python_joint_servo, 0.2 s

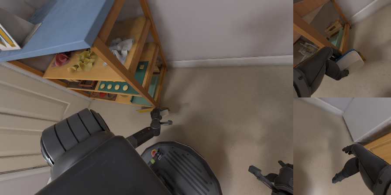R joints 3 18 -12 110 -14 -50 43, 414 -250 270, 0 0 -100, 97 -26 0, 96, tips 15 -12 123, 21 106 124, 4 106 125, -13 107 122, -28 104 102. L joints -1 13 -8 79 -62 -43 112, 306 366 149, 11 15 -98, -61 -77 -19, 40, tips 17 -18 124, 21 -74 125, 4 -73 125, -13 -71 122, -28 -69 109. Torso joints 7. Base. Head 47 45. Camera 292 60 994, 6 52 -85, 63 -68 -37
right.servo_j([0.060, 0.315, -0.208, 1.917, -0.252, -0.867, 0.755])
right.gripper.move(0.096)
right.move_thumb(0.015, -0.012, 0.123)
right.move_index(0.021, 0.106, 0.124)
right.move_middle(0.004, 0.106, 0.125)
right.move_ring(-0.013, 0.107, 0.122)
right.move_little(-0.028, 0.104, 0.102)
left.servo_j([-0.012, 0.219, -0.147, 1.383, -1.076, -0.749, 1.962])
left.gripper.move(0.040)
left.move_thumb(0.017, -0.018, 0.124)
left.move_index(0.021, -0.074, 0.125)
left.move_middle(0.004, -0.073, 0.125)
left.move_ring(-0.013, -0.071, 0.122)
left.move_little(-0.028, -0.069, 0.109)
torso.move(0.007)
base.move(0.000, 0.000, 0.000)
head.move(0.820, 0.784)

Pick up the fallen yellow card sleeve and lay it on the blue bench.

right.servo_j([0.060, 0.315, -0.208, 1.914, -0.252, -0.866, 0.755])
left.servo_j([-0.109, 0.248, -0.143, 1.584, -0.978, -0.818, 1.848])
left.gripper.move(0.025)
left.move_thumb(0.015, -0.053, 0.113)
left.move_index(0.021, -0.054, 0.120)
left.move_middle(0.004, -0.063, 0.123)
left.move_ring(-0.012, -0.067, 0.121)
left.move_little(-0.028, -0.068, 0.109)
head.move(0.817, 0.784)
